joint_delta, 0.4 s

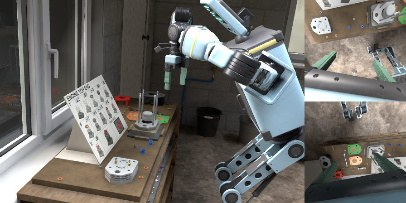R joints 131 20 -65 101 -73 115 -93, 426 -69 394, 0 0 -100, 0 100 0, 110. L joints 147 64 -95 112 -71 104 20, 439 327 341, -1 0 -100, -51 -86 0, 110. Torso joints 364. Base. Camera 471 1644 665, 4 -95 -29, -100 -6 7

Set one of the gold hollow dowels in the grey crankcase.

R500499500499500500499500 L500500500499500500499500 B521553453
